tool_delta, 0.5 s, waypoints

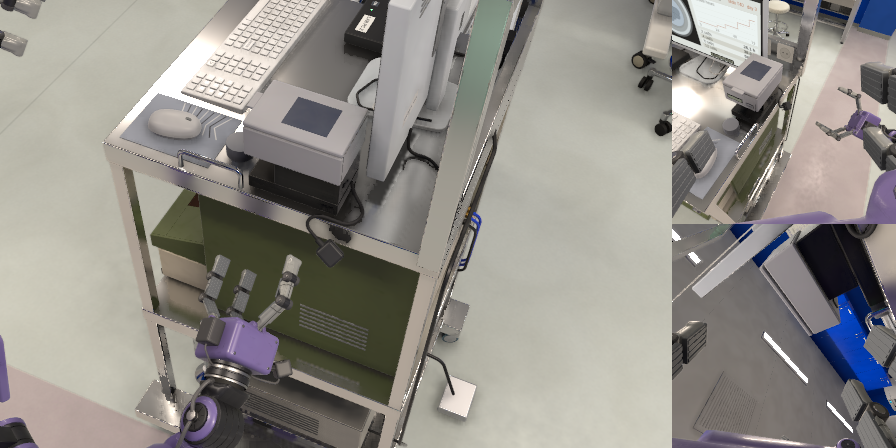R -50 936 702, 24 -29 93, -64 67 38, 127. L -350 629 867, 89 46 0, 15 -28 -95, 128. Camera 1079, 5 77 64, 100 -6 0

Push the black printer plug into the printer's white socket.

R573536527527510566433 L500500500
